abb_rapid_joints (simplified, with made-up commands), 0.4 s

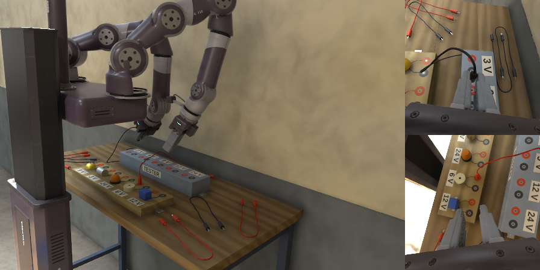R joints 30 45 9 140 -121 -20 156, 214 -204 1023, -20 46 -86, 92 39 -1, 27. L joints -45 68 -2 116 -53 45 1, 314 110 977, 8 71 -70, 99 -12 -1, 12. Torso joints 890. Base. Camera -514 -1049 1348, 70 67 -25, 70 -71 5
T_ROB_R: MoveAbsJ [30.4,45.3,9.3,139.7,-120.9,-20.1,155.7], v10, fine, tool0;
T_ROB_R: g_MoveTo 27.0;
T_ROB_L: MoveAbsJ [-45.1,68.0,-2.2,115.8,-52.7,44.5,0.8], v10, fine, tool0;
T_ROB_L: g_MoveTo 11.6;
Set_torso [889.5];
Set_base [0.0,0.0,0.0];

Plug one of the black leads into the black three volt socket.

T_ROB_R: MoveAbsJ [30.6,45.4,9.2,139.7,-121.2,-20.1,155.8], v10, fine, tool0;
T_ROB_L: MoveAbsJ [-38.8,69.8,0.9,116.0,-63.2,42.2,5.9], v150, fine, tool0;
T_ROB_L: g_MoveTo 0.0;
Set_base [-0.1,0.0,0.0];
